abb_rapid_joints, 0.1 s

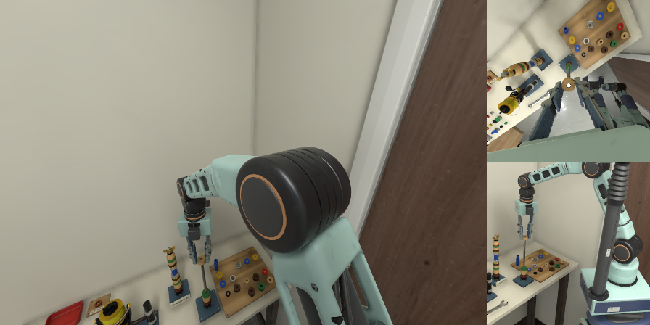R joints -45 28 5 92 -2 61 32, 369 391 282, 0 0 -100, 32 -95 -1, 30. Torso joints 393. Base. Camera 9 155 799, 90 21 -38, 22 -97 0
MoveAbsJ [-45.0,27.6,5.3,91.9,-2.4,60.7,32.2], vmax, fine, tool0;
g_MoveTo 29.9;
Set_torso [393.1];
Set_base [0.0,0.0,0.0];

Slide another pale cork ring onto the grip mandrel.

MoveAbsJ [-43.2,33.0,6.0,88.5,-0.4,63.0,30.0], vmax, fine, tool0;
g_MoveTo 25.7;
Set_base [-0.1,-0.1,0.0];
